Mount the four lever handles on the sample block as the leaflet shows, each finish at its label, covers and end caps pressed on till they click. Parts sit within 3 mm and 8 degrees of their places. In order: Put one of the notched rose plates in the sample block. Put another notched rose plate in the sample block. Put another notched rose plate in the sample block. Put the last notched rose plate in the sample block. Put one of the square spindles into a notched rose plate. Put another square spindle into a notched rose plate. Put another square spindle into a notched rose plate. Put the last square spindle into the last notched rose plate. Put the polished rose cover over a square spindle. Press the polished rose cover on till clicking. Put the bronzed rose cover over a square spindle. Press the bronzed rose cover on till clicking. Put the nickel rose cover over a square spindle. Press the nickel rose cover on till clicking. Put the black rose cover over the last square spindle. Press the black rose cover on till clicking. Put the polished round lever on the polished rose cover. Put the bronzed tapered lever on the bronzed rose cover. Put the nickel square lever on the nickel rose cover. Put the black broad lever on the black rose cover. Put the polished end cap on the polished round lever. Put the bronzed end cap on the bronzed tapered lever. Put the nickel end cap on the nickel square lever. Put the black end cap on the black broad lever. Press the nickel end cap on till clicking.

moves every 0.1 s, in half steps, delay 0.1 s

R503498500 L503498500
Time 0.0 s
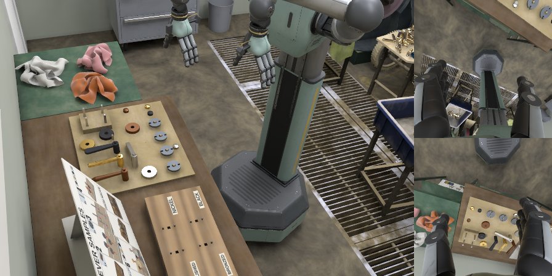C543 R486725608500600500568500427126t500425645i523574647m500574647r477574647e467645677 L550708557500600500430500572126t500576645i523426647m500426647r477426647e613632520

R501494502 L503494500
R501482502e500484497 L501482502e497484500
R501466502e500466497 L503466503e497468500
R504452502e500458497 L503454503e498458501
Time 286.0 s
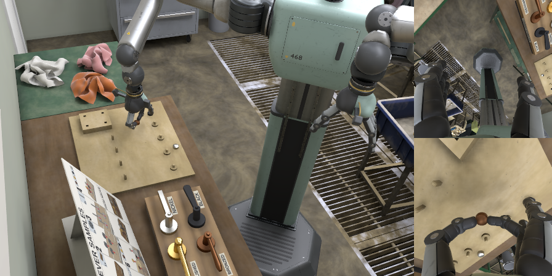C543 R451777561501600507537493593017t500480629i523579645m500514631r477578645e470661613 L599686457500600501405500530126t500576645i523426647m500426647r477426647e672609455

R550476406501500502500
R552478405
R552478405502500499500
R553480406
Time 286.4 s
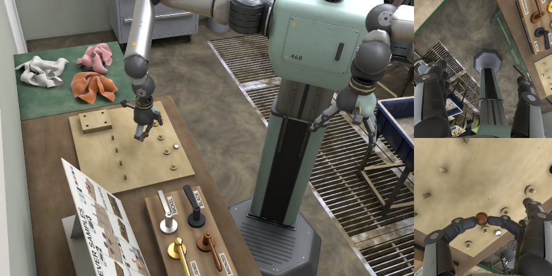C543 R462772540501600508537492593017t500480629i523579645m500514631r477578645e461661598 L599685457500600500405500530126t500576645i523426647m500426647r477426647e672610455

R551480407
R551480407
R553478406501500502500e480490380
R553480406e490486372
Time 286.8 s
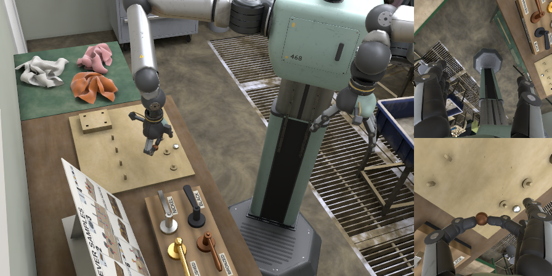C543 R472768520501600509537491592017t500480629i523579645m500514631r477578645e454661577 L599685457501600500405500530126t500576645i523426647m500426647r477426647e672610455

R550480406
R553480406502500499500
R553480406
R551482407
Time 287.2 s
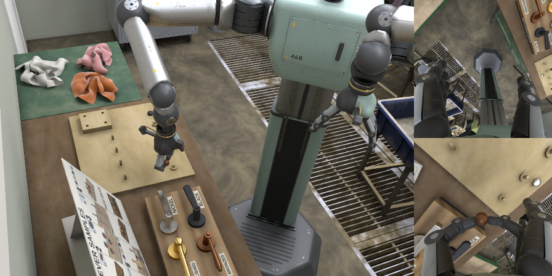C543 R483764499500599511537490592017t500480629i523579645m500514631r477578645e453658551 L599685457500600500405500530126t500576645i523426647m500426647r477426647e672609455

R551482407
R553482409501500502500e537488393
R553482409
R551482407e553484403
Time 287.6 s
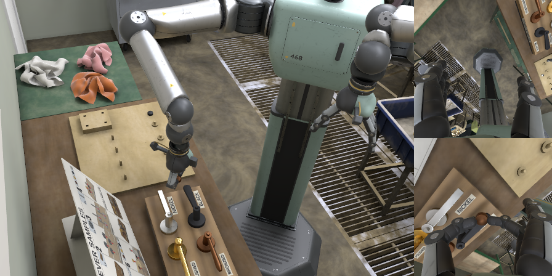C543 R493761478500599512537489592017t500480629i523579645m500514631r477578645e459656527 L599685457501600500405500530126t500576645i523426647m500426647r477426647e672609455

R553484406502500499500e562478401 Le499502498
R551482407e567482408
R551484407500498500500e570492415
R551490407501498502500
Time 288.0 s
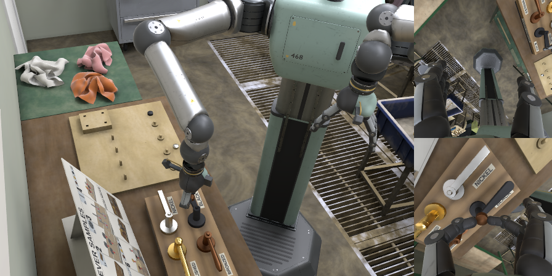C543 R504757457500599514537487592016t500480629i523579645m500514631r477578645e472652507 L600685457500600500405500530126t500576645i523426647m500426647r477426647e672609455

R549488412e585498424
R542490425e581492438
R532494444e566500455
R521496462e547504470
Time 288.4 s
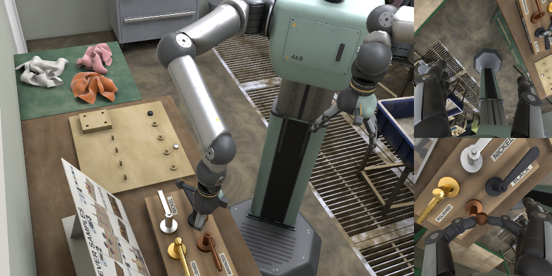C543 R513756439499599515537487592016t500480629i523579645m500514631r477578645e488651491 L600686457500600501405500530126t500576645i523426647m500426647r477426647e672609455

R512500480
R505504491
R500504497
hold
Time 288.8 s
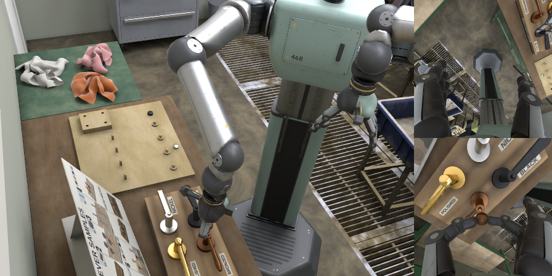C543 R516756434499599514537487592016t500480629i523579645m500514631r477578645e495652487 L600685457500600500405500530126t500576645i523426647m500426647r477426647e672609455

hold
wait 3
R498498504
hold
hold
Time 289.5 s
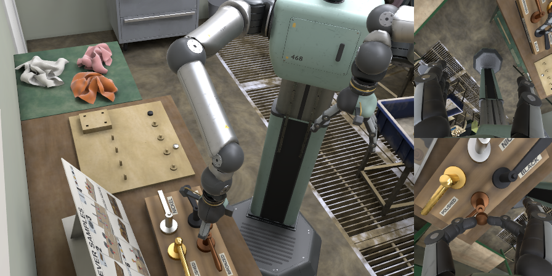C543 R515757434499599514537487592016t500480629i523579645m500514631r477578645e495652487 L600685457500600501405500530126t500576645i523426647m500426647r477426647e672609455

R501498504501500502500
hold
hold
hold
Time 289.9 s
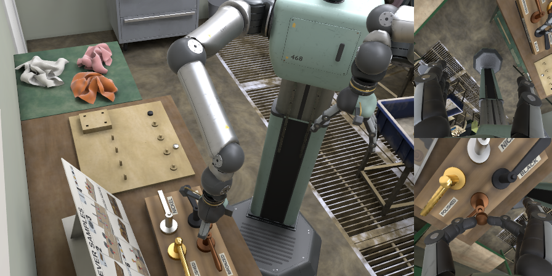C543 R515757434499599515537487592016t500480629i523579645m500514631r477578645e495652486 L600685457500600501405500530126t500576645i523426647m500426647r477426647e672609455

hold
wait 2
R506518501494500499500
R510538500491500502500
R507540502
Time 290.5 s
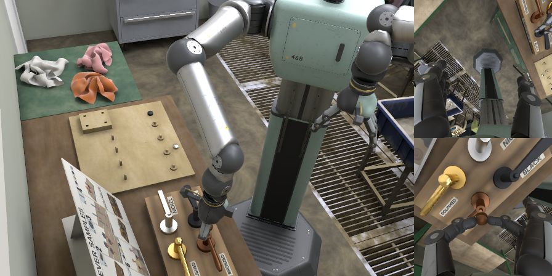C543 R516759434498599512537489592016t500480629i523579645m500514631r477578645e495653487 L600685457500600500405500530126t500576645i523426647m500426647r477426647e672609455

R501526502497500500500
R498518504
R499510506
R501506504
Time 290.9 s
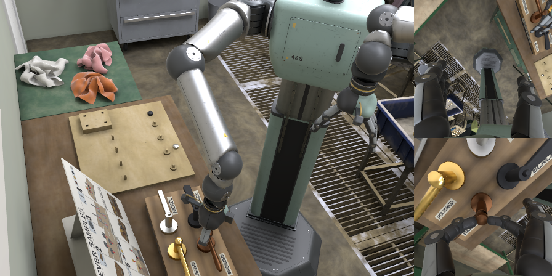C543 R516765434498599511537491592016t500480629i523579645m500514631r477578645e495657487 L600685457500600501405500530126t500576645i523426647m500426647r477426647e672609455

R500506503
hold
hold
R500504503
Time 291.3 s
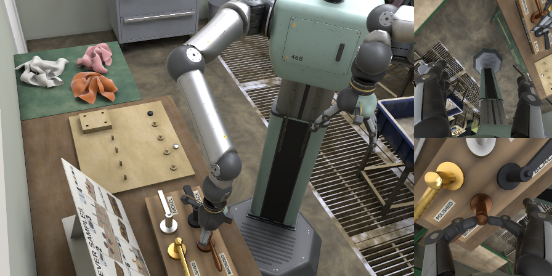C543 R516766434498599510537491592017t500480629i523579645m500514631r477578645e495658487 L600685457500600500405500530126t500576645i523426647m500426647r477426647e672609455

R501510504
R501514504
R501518504
R501518504
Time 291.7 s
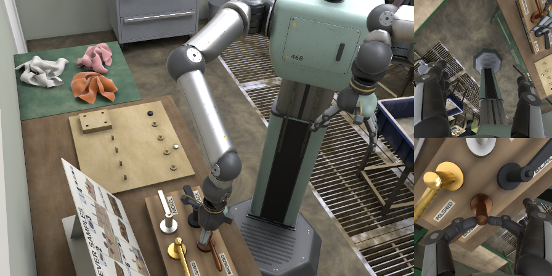C543 R516767434498599510537491592017t500480628i523579645m500515630r477578645e495658487 L600685458500600500405500530126t500576645i523426647m500426647r477426647e672609455

hold
hold
R501508504
R501500504t500509496i500499500m500484493
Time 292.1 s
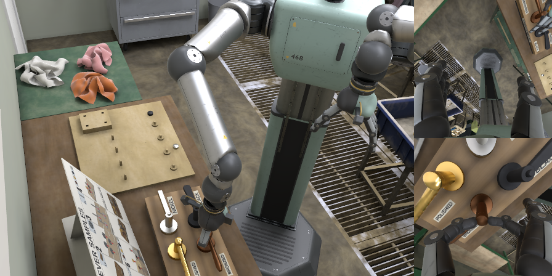C543 R516767434498599510537491592017t500480628i523579645m500515629r477578645e495659487 L600685457500600500405500530126t500576645i523426647m500426647r477426647e672609455

Rt500503499m500494498
R501500502t500500499i500501500m500499500
Rt500499500i500501500m500501500
Rt500499500
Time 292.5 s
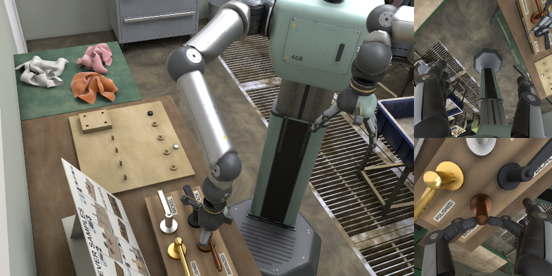C543 R516767434498599510537491592018t500480628i523579645m500515630r477578645e495658487 L600685457500600501405500530126t500576645i523426647m500426647r477426647e672609455

Rt500498500m500501500
Rt500496500m500503500
Rt500492500i500508496m500509500r500508496
Rt500493501i500514492m500510501r500514492
Rt500497501i500516491m500507501r500517489
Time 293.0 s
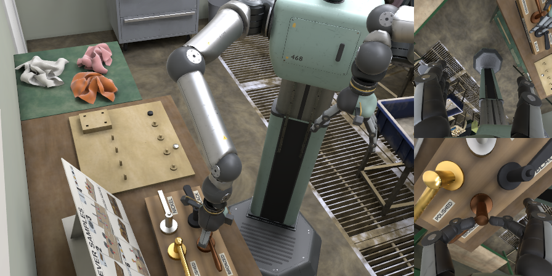C543 R516767434498599511537491592026t500476628i523580644m500519630r477580645e495659487 L600685457500600501405500530126t500576645i523426647m500426647r477426647e672609455

Ri500513491m500502501r500515489
Ri500510492r500511492
R500498503i500507494r500507495
hold
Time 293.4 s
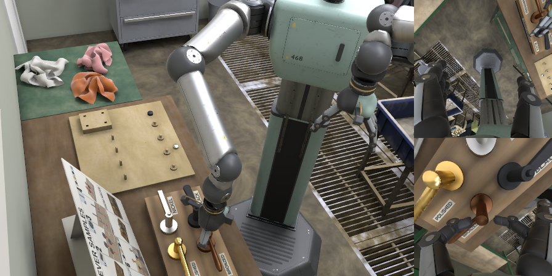C543 R516767434498599511537491592035t500473629i523597633m500525631r477599632e495659487 L600685457500600500405500530126t500576645i523426647m500426647r477426647e672609455

Rr500501499
hold
Ri500501499
R501496504r500502498
R500484503
